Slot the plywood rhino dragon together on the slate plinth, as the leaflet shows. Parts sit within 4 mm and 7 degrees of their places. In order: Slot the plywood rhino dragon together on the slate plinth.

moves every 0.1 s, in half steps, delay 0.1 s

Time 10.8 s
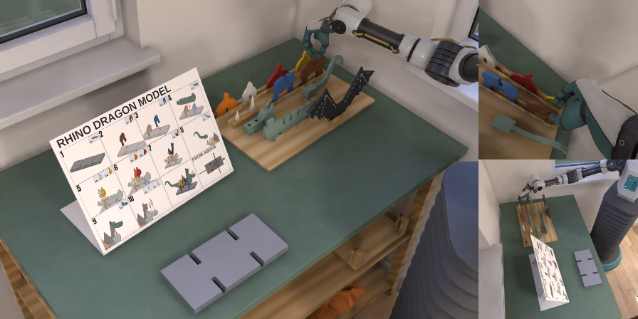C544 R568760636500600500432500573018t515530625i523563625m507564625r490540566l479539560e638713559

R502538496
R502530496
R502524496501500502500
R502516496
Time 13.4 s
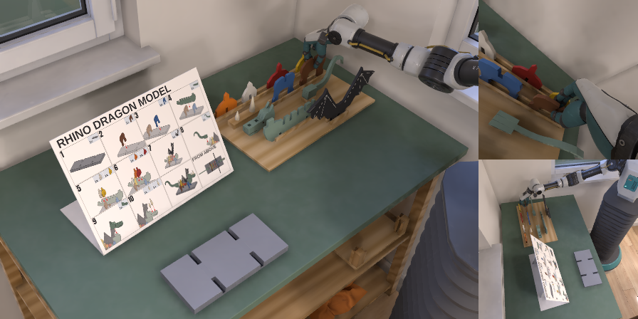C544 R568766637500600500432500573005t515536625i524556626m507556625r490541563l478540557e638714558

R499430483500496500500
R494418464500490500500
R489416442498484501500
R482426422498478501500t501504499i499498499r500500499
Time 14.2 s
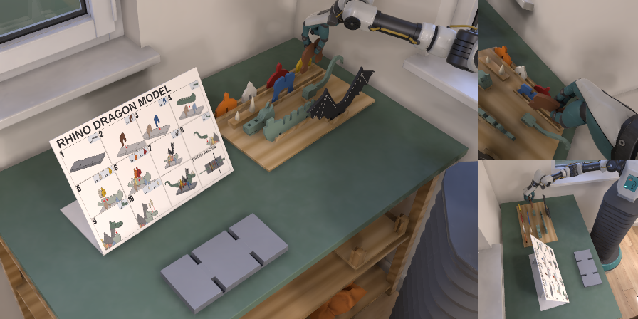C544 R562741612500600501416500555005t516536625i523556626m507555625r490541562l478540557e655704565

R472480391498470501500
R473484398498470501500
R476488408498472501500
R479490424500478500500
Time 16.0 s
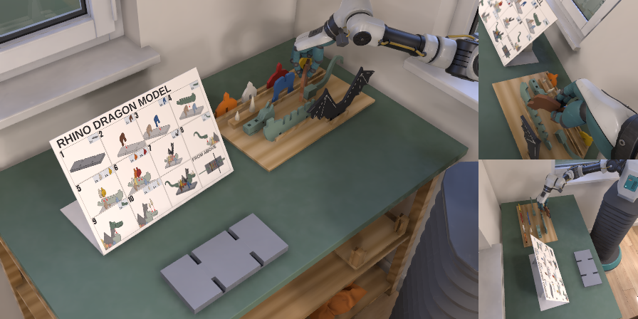C544 R553736579500600500403500525005t515536625i524556625m506556626r490541562l478540557e653711562

B500500503
Ri500499500m500497499 B500500510
B500500521
B500500532
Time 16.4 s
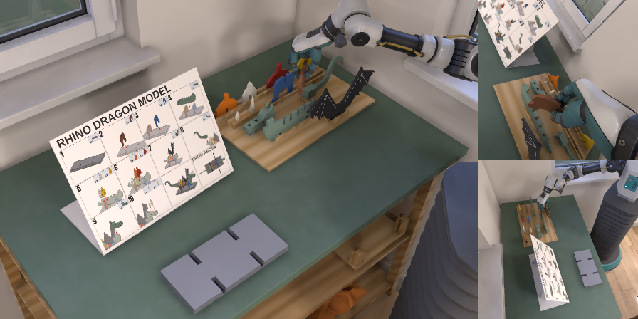C544 R551736577500600500403500523005t515536625i524556625m506556626r490541562l478540557e651711562

B500500543
R499498498 B500500551
B500500559
B500500566
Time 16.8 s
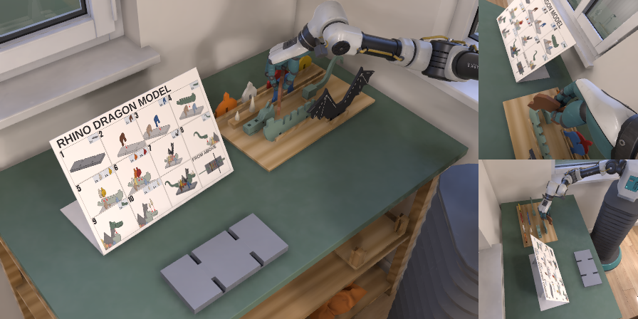C544 R530736560500600500400500507005t515536625i524556626m506556626r490541562l478540557e632711560

B500500572
B500500576
B500500579
B500500579
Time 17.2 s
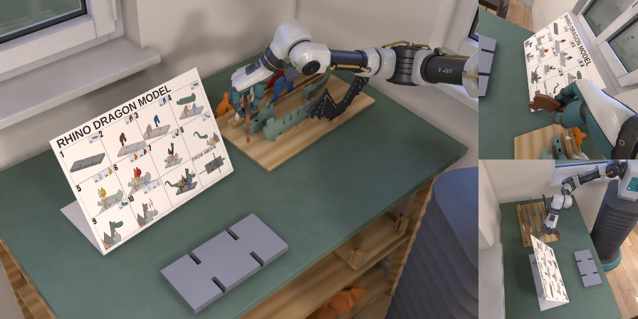C544 R507736529500600500401500484005t515536625i524556626m506556626r490541562l478540557e606711552

B500500579
B500500576
B500500572
B500500565
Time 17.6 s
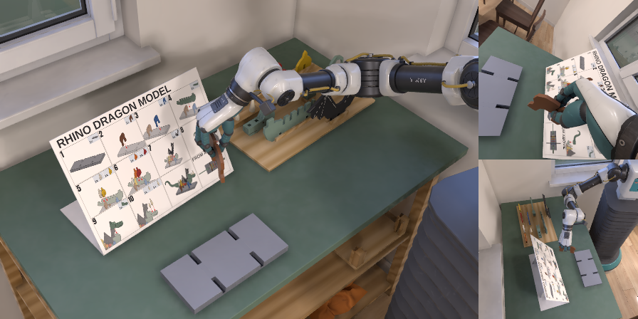C544 R493736497500600500406500465005t515536625i524556626m506556626r490541562l478540557e588711542

B500500559
B500500551
B500500542
B500500531
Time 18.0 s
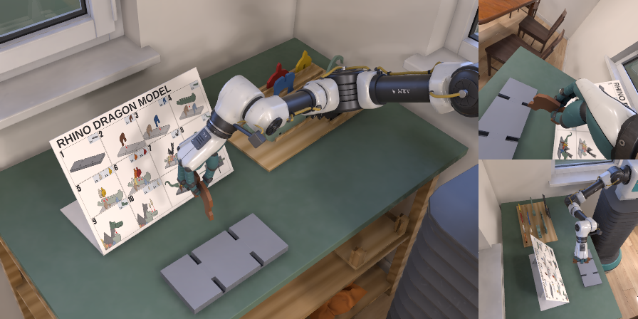C544 R486736467500600500415500448005t515536625i524556626m506556626r490541562l478540557e569711526

Rt501504499i499498499 B500500521
B500500509
hold
hold
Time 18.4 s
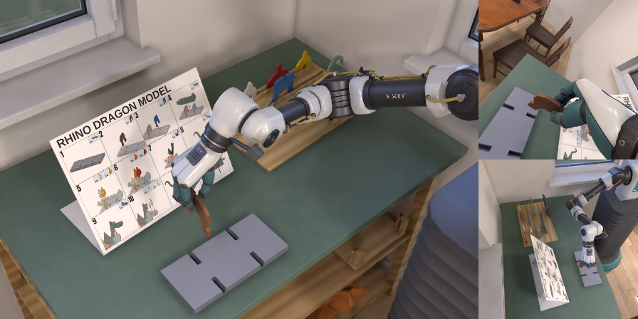C544 R485736461500600500417500445005t515536625i523556625m506555626r490541562l478540557e565711523

R505504496 B500500500
R505512493501498502500
R509528485501496502500
R512542477503494503500
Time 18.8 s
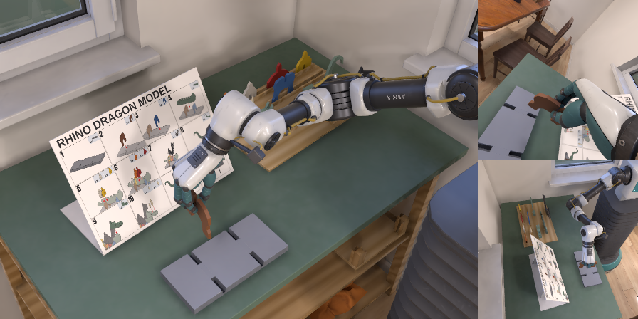C544 R486738460500600500417500444005t515536625i523556625m506555626r490541562l478540557e566713522

R519558469503490503500
R522566464504490505500
R520568465504490505500
R517562470504492505500
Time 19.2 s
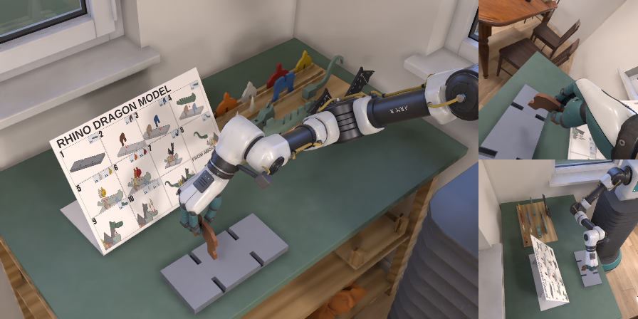C544 R490753453497600502421499438005t515536625i523556625m506555626r490541562l478540557e572727513

R512550480503494503500
R508538488501496502500
R505526493
R503516497
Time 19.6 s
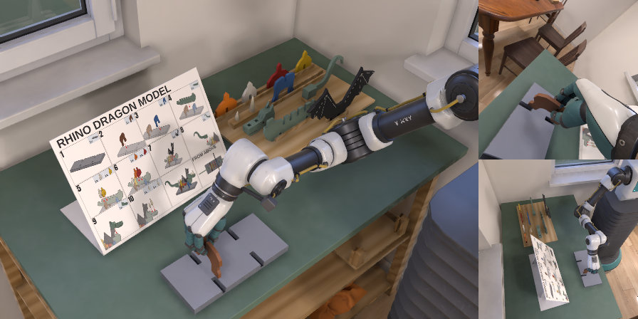C544 R491762450496600504423499436005t515536625i523556625m506555626r490541562l478540557e575732508

R503506497
hold
hold
hold
R502498499500496503500
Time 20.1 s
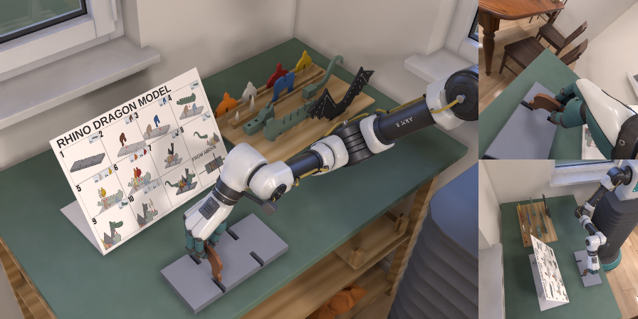C544 R491764450496600503423499436005t515536625i523556625m506555626r490541562l478540557e576734507

R502500499498494501500
R502506499498494501500
R502512499498494501500
R502516499
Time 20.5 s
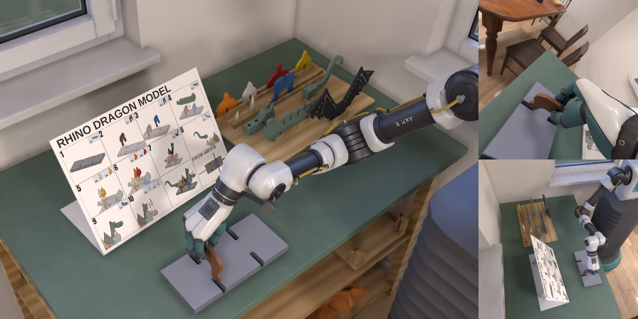C544 R491765450494600503426498433005t515536625i523556625m506555626r490541562l478540557e577733508

R502514499500498500500
R503514497
R502512499
R502510499
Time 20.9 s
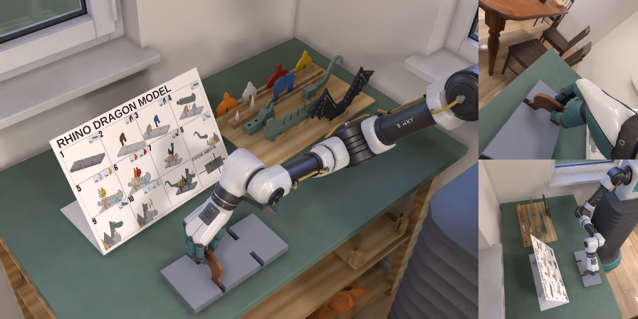C544 R491769450494600502427497432005t515536625i523556625m506555626r490541562l478540557e578734507

R502506499
hold
Rt499504499i500499500
hold
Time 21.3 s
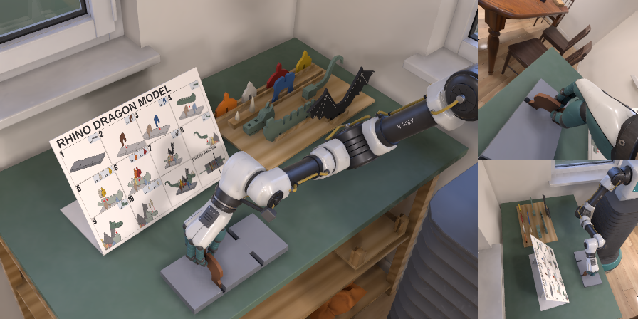C544 R491770450494600502427497432005t515536625i523556625m506555626r490541562l478540557e578735506

hold
Rt500502499m500499499
Rt501500500i500500499m500499500
Rt500498500i500502500m500502500
Rt500496500i500505500m500504500
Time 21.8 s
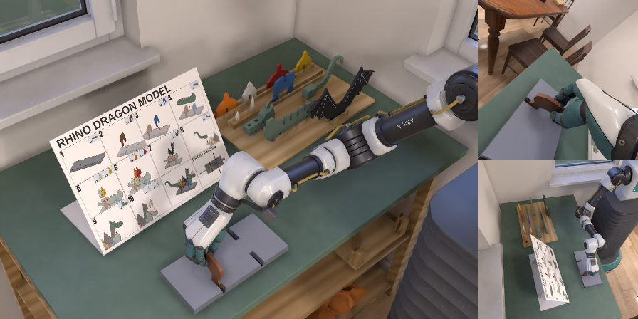C544 R491770450494600502427497432007t515534625i523557625m506556626r490541562l478540557e578735506

Rt500495500i500505500m500505500
Rt500498500i500503500m500505500r500500501l500500501
Rr500500502
Rm500501499l500500501
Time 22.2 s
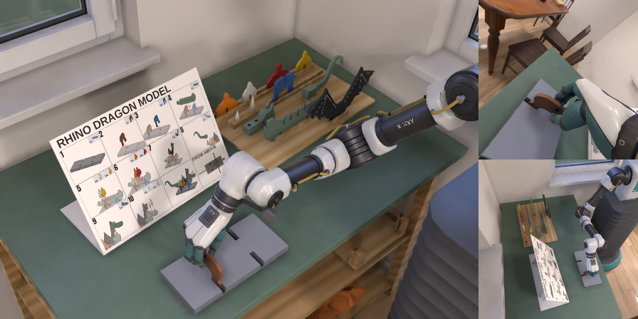C544 R491770450494600502427497432016t515531625i523562625m506561626r490541563l478540557e578735506

R502492499r500500502l500500501
R503482500
R503464500r500499501
R502448499r500499501l501499501
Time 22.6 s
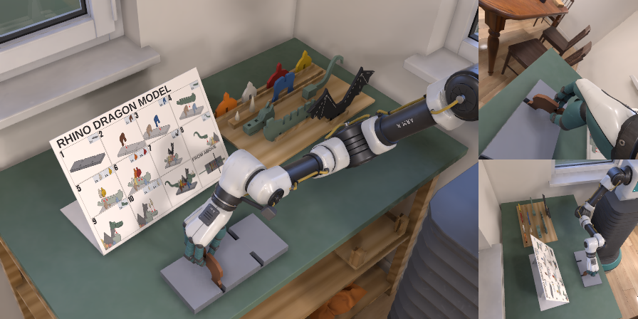C544 R491768450494600502427497432015t515531625i523562625m506562625r490541565l478540559e578735507

R497436505499504498500t500499500i500502500m500502500
R490436519496510498500
R479442538493516498500i500501500
R471450555492524496500
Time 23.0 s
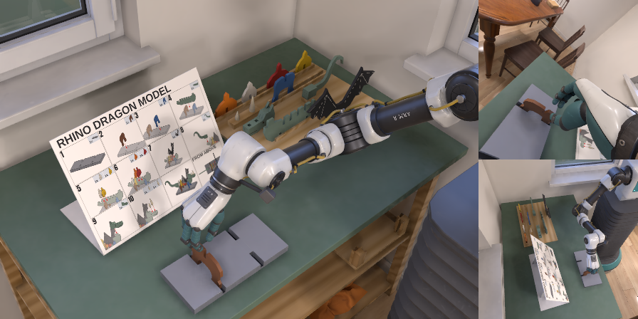C544 R489756452495600501424497435018t515531625i523563625m506563625r490540566l479539559e574729512

R469458560492526496500
R472466554492524496500
R476474543492520496500
R481478534495516497500
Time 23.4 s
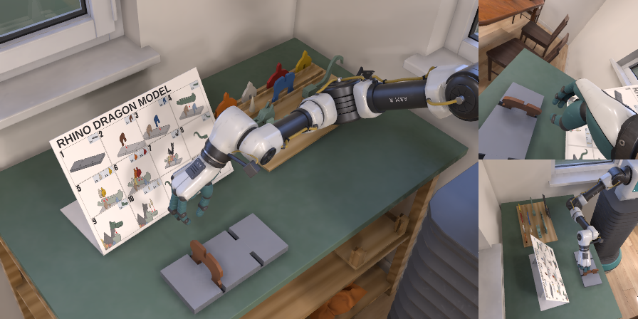C544 R483749464498600495414496450018t515530625i523563625m506564625r490540566l479539559e570716524

R488484523497512500500
R491486515497508500500
R496490508
hold
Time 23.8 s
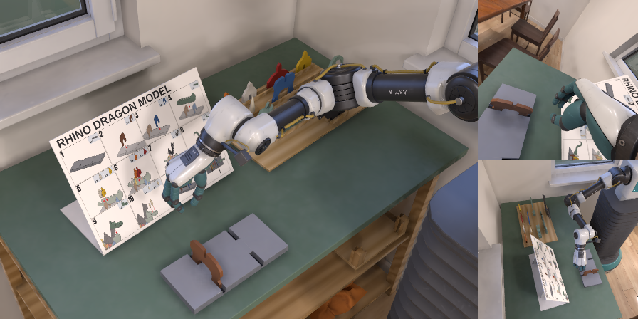C544 R480746469499600492410495457018t515530625i523563625m506564625r490540566l479539559e569708529

hold
hold
B500500497
B500500489
B500500477
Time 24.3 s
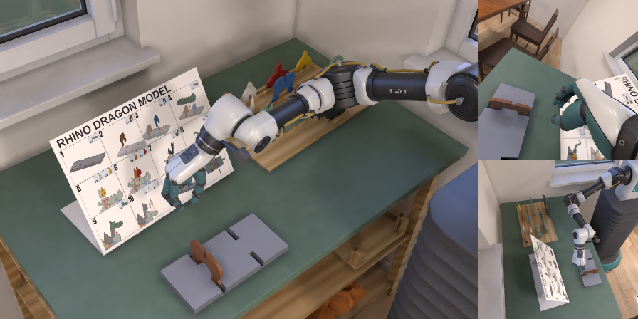C544 R480746470499600492410495457018t515530625i523563625m506564625r490540566l479539559e569708529

B500500464
B500500452
B500500442
B500500434
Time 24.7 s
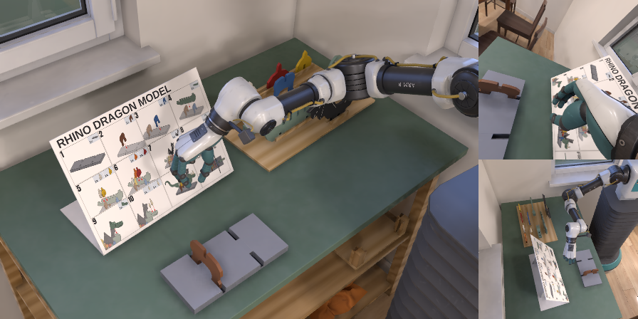C544 R484746490498600493405495468018t515530625i523563625m506564625r490540566l479539559e578708537

B500500429
B500500425
B500500424
B500500424
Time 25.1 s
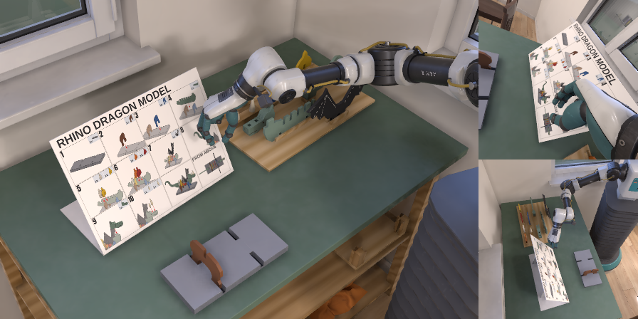C544 R501746530496600493400495492018t515530625i523563625m506564625r490540566l479539559e605708554

B500500425
B500500432
B500500437
B500500447
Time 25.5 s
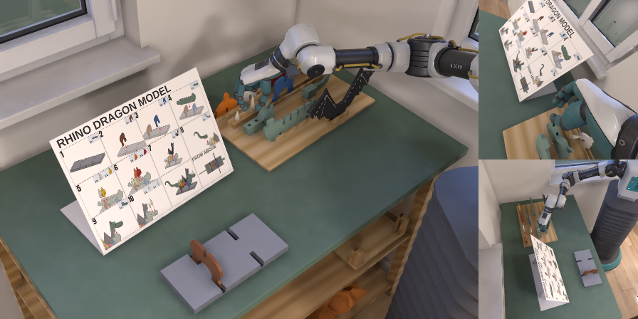C544 R520746557495600494401495511018t515530625i523563625m506564625r490540566l479539559e624708560

B500500457
B500500468
B500500480
hold
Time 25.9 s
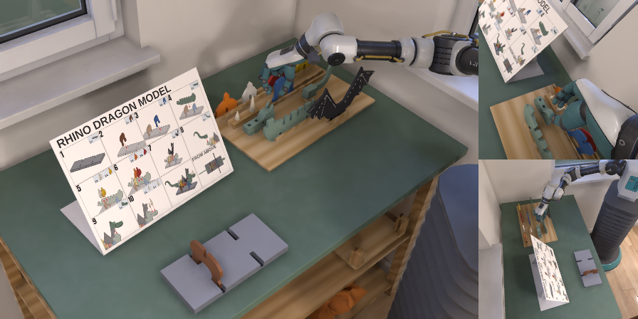C544 R534746573494600495403495523018t515530625i523563625m506564625r490540566l479539559e640708563

hold
R500498500 B500500500
R502500506498504501500
R506502516498508501500
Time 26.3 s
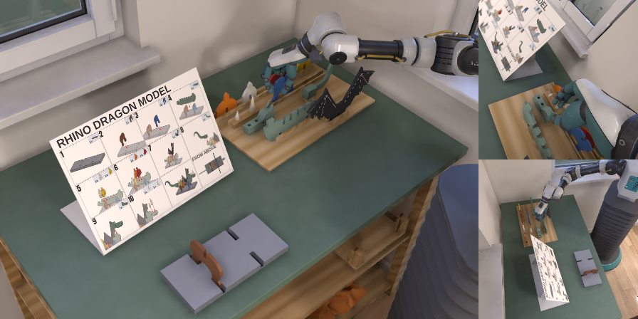C544 R535746574494600495403495525018t515530625i523563625m506564625r490540566l479539559e642708563

R511504535496514501500
R513508554491522502500
R517512574490530503500
R520514584490534503500
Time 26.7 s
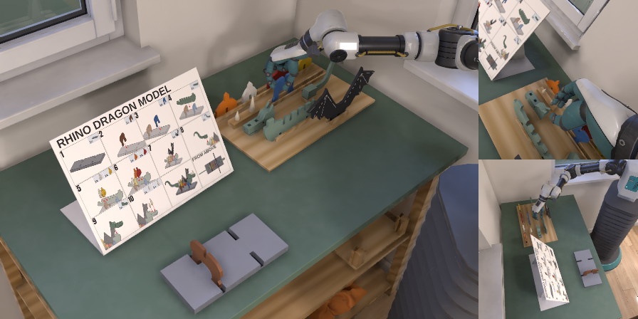C544 R537748582492599491407496536018t515530625i523563625m506564625r490540566l479539559e644704565

R523516590488536505500
R523516590488538505500
R522518583490534503500
R518520576490532503500
